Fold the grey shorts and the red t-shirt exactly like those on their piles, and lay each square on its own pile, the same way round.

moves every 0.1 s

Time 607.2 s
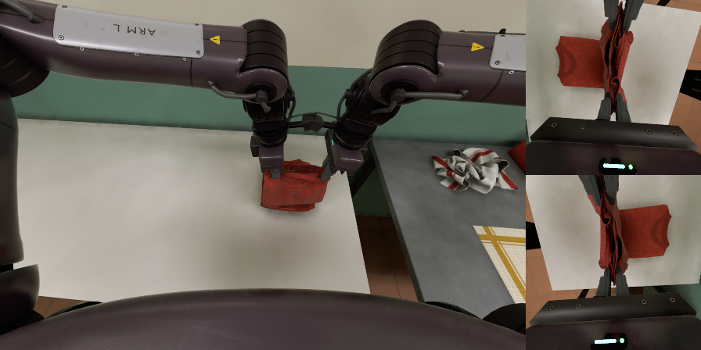C555 R541601322488599501506500600008e610518281 L511601323512599500495500400007e433515302 E500554

hold
hold
R499498499
hold
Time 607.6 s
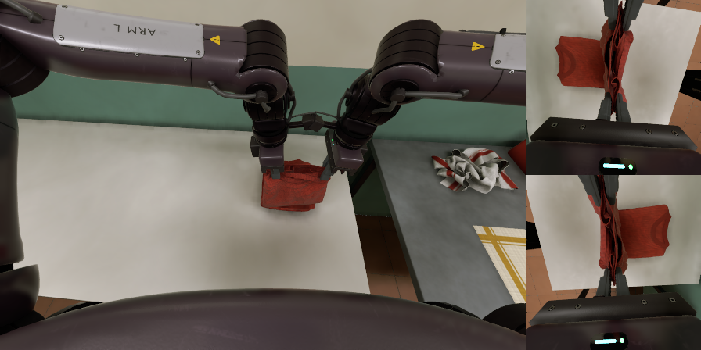C555 R541601322488599501506500600008e610518281 L511601323512599500495500400007e433515302 E500554

R499499500
hold
hold
hold
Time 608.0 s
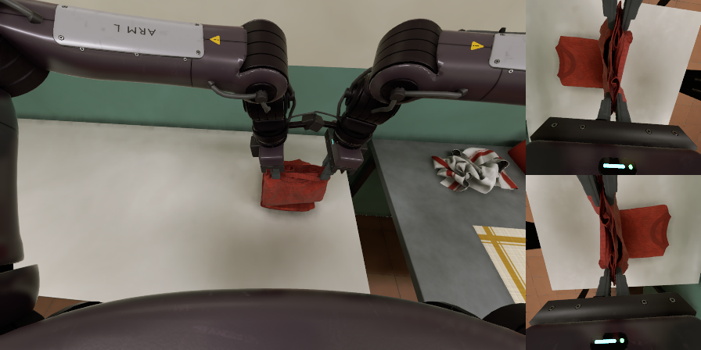C555 R541601322488599501506500600008e610518281 L511601323512599500495500400007e433515302 E500554

hold
hold
hold
hold
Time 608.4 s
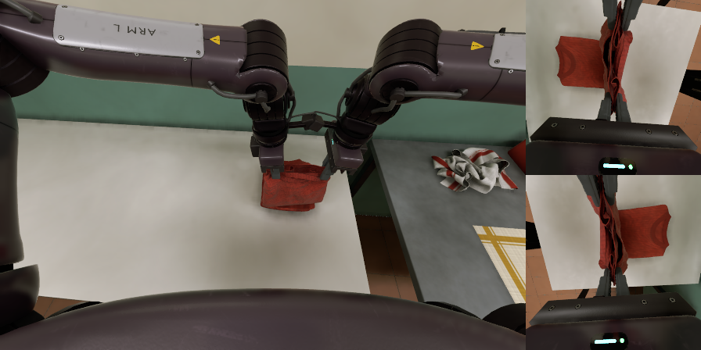C555 R541601322488599501506500600008e610518281 L511601323512599500495500400007e433515302 E500554

hold
hold
hold
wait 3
R498500497 L498500498
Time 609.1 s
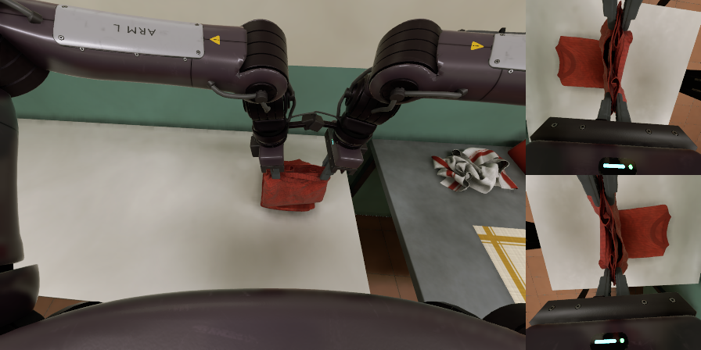C555 R541601322488599501506500600008e610518281 L511601323512599500495500400007e433515302 E500554

R497501495
R497502494 L497501498
R497503494 L497501497500501501500
R497504494 L498502497
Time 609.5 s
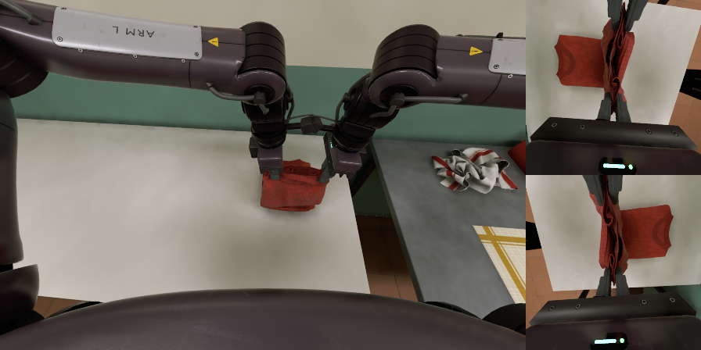C555 R540602321488599501506500600008e610518281 L510601323512599499494500400007e433515302 E500554

R497504494 L498502498
R498505495500500499500 L498503499
R498505496 L498504499
R498506497 L498504499499500500500
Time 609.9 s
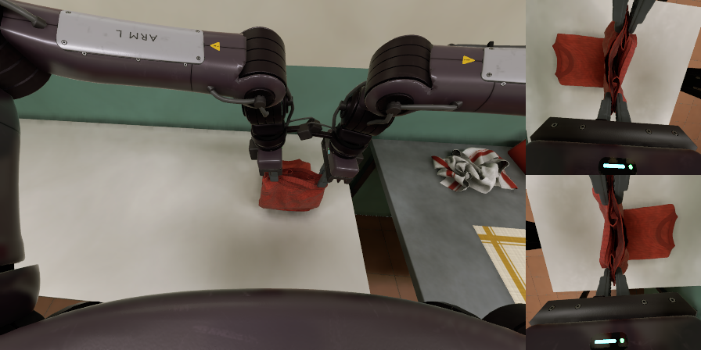C555 R539604319488599501506500600008e610519282 L510603323511599499494500400007e432516302 E500554

R499507498499500500500 L498505499
R500507499 L499506499
R500507500499501500500 L499507500499500500500
R499507502498501500500 L499507502498500500500
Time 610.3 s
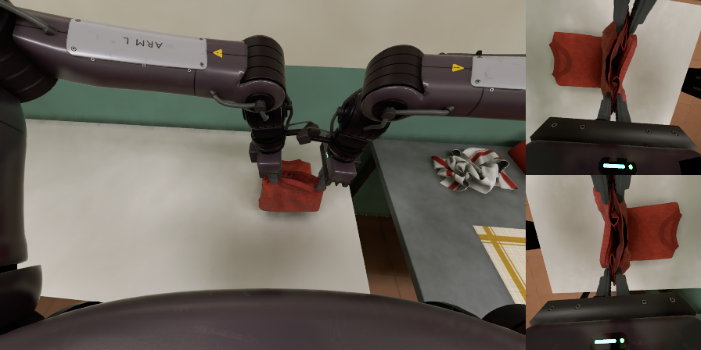C555 R539608319488599499506501600008e610521283 L510606323511599498494498400007e433518303 E500554

R499507504498500500500 L499507504498500500500
R500506509497500500500 L499506509498501500500
R500505513497500500500 L500506512497501500500
R500506516497500500500e488499511 L501506515496500500500
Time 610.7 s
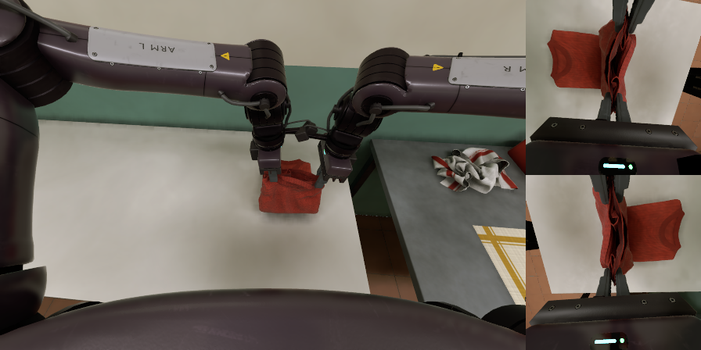C555 R540611323488599495505506600008e607522286 L510609327511599494494494400007e435520304 E500554

R501506518497500500500 L500506517497500500500
R501506517497500500500 L500507516497500500500
R500508515497501500500 L500509514497500500500
R500509514497501500500 L500510514498500500500
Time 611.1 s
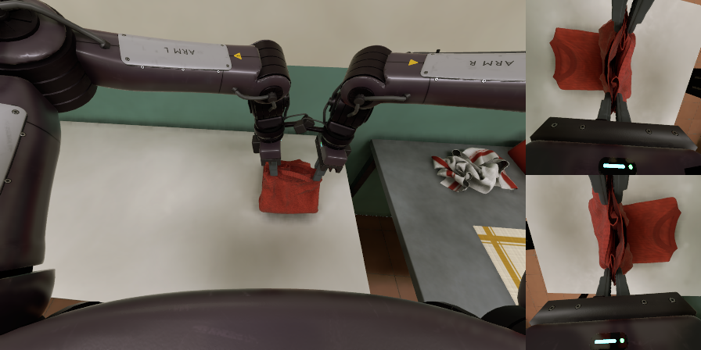C555 R540614330488599491505510599008e602523290 L511612333511599489494490401007e440523306 E500554

R501510514498500500500 L500510513498500500500
R501510514498500500500 L500510512498500500500
R500509513498500500500 L500510512498500500500
R500508510 L499510510498500500500
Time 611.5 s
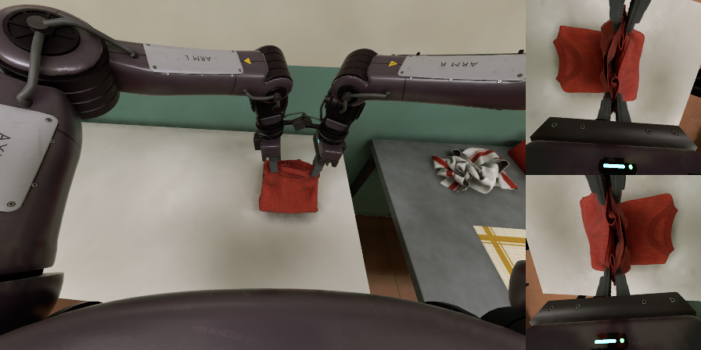C555 R541619337487598486505514599008e598525295 L511618340511598485494486401007e446526307 E500554

R500507508499501500500 L499507508
R499504504 L499503504
hold
hold
